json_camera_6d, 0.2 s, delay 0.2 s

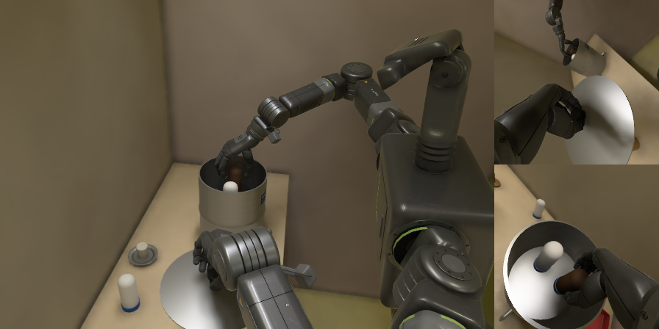R -35 31 1148, -5 85 53, -98 5 -18, 51, tips 15 14 125, 21 80 125, 3 79 126, -12 80 121, -27 82 110. L -56 206 692, -37 74 57, -2 60 -80, 18, tips 13 -32 124, 21 -64 125, 4 -66 125, -12 -60 122, -28 -63 110. Base. Camera 854, 4 -84 -54
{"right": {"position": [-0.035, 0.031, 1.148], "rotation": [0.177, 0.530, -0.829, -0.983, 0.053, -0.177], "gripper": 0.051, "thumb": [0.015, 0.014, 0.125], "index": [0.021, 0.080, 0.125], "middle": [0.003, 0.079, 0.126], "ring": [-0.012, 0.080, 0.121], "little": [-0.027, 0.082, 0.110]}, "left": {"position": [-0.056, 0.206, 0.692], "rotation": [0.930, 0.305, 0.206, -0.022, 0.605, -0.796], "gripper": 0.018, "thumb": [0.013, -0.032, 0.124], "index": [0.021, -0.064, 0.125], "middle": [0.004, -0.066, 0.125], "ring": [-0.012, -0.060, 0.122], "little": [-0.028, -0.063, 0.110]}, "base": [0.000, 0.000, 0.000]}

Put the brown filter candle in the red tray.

{"right": {"position": [-0.036, 0.031, 1.148], "rotation": [0.091, 0.534, -0.841, -0.995, 0.007, -0.104], "gripper": 0.038, "thumb": [0.015, 0.020, 0.125], "index": [0.021, 0.073, 0.125], "middle": [0.004, 0.072, 0.126], "ring": [-0.012, 0.074, 0.121], "little": [-0.027, 0.079, 0.110]}, "left": {"position": [-0.056, 0.205, 0.691], "rotation": [0.930, 0.306, 0.206, -0.022, 0.604, -0.796], "gripper": 0.003, "thumb": [0.015, -0.043, 0.121], "index": [0.021, -0.054, 0.123], "middle": [0.004, -0.064, 0.124], "ring": [-0.012, -0.060, 0.122], "little": [-0.028, -0.063, 0.110]}, "base": [0.000, 0.000, 0.000]}
